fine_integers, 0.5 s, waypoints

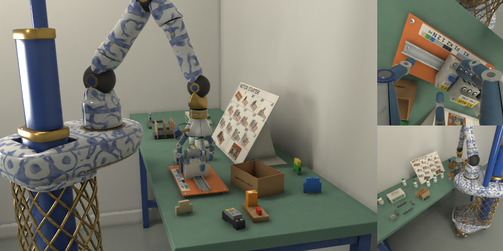R 200 -329 81, -1 3 -100, 58 82 2, 101, tips 0 -63 147, 49 28 147, -48 27 147. Base. Camera -753 -1193 516, 71 67 -24, 68 -73 -2
20046,-32899,8074,-9438,-29768,-450,10057,0,-6339,14701,4852,2790,14723,-4827,2738,14721,0,0,0

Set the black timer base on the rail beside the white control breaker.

20047,-32911,9855,-9462,-29815,-345,9968,0,-5817,14730,4988,2943,14662,-5035,2877,14708,-12,49,0
